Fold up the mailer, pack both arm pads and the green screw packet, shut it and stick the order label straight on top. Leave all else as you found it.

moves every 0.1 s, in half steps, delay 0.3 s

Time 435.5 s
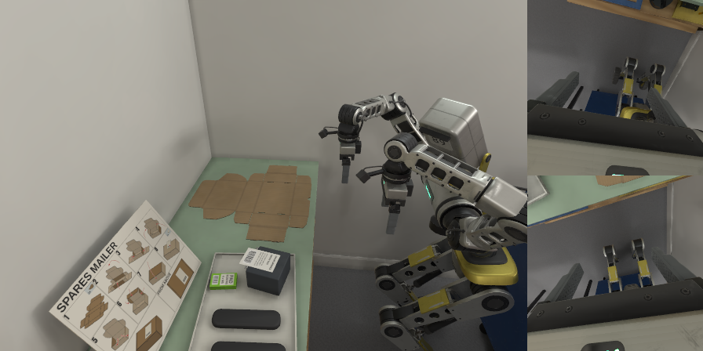C531 R563651498500600500521500598110e614609547 L577646428500600500520500598110e628611381

hold
R500496500 L500496500
R500488500e500488500 L500488500e500488500
R500478500e500476500 L500478500e500476500
R500466500e500464500 L500468500e500466500
R500456500e500460500 L500458500e500460500
R500448500e500456498 L500448500e500454502
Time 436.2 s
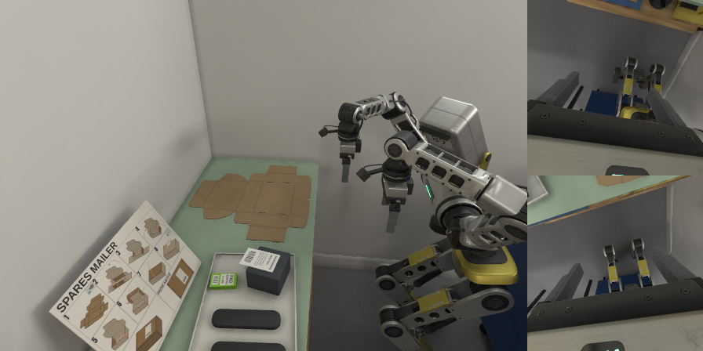C531 R563649498500600500520500598110e614608547 L577644428500600500520500598110e628610381

R500450500e500456498 L500448500e500454502
R500454500e500456498 L500452500e500456502
R500456500e500458500 L500458500e500458500
R500458500e500458500 L500458500e500458500
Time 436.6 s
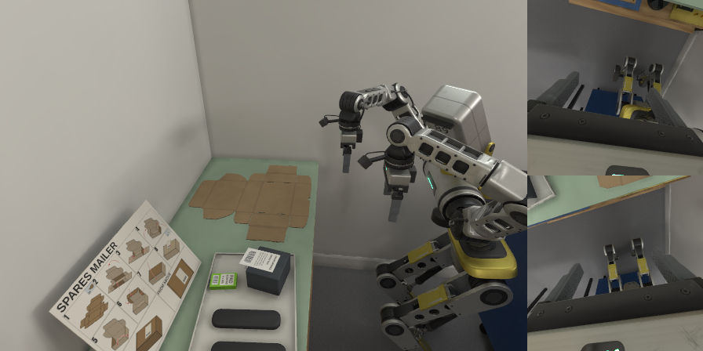C531 R563639498500600500520500598110e614600547 L577634428500600500520500598110e628601381

R500460500e500458500 L500460500e500458500
R500460500e500458500 L500460500e500458500
R500458500e500458500 L500460500e500458500
R500458500e500458500 L500458500e500458500
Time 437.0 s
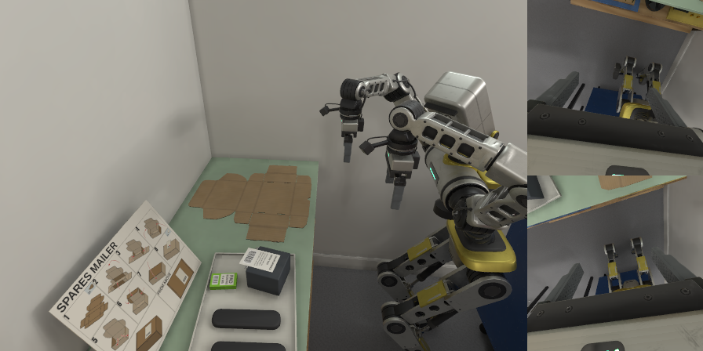C531 R563630498500600500520500598110e614591547 L577624428500600500520500598110e628592381

R500458500e500458500 L500458500e500458500
R500460500e500458500 L500458500e500458500
R500460500e500458500 L500460500e500460498
R500460500e500458500 L500460500e500460498
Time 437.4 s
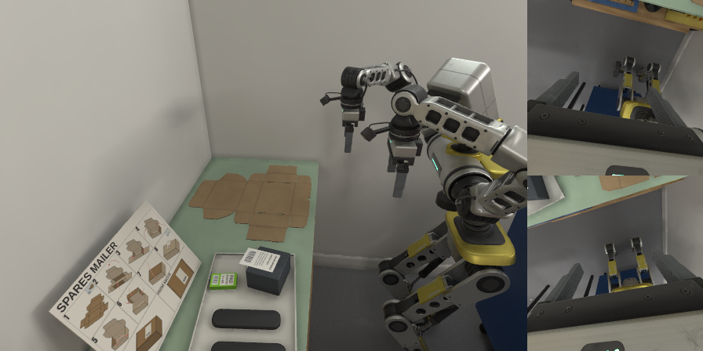C531 R563621498500600500520500598110e614582547 L577616428500600500520500598110e628583381

R500458500e500458500 L500460500e500458500
R500458500e500458500 L500458500e500458500
R500460500e500458502 L500460500e500458500
R500468500e498460504 L500468500e500460496
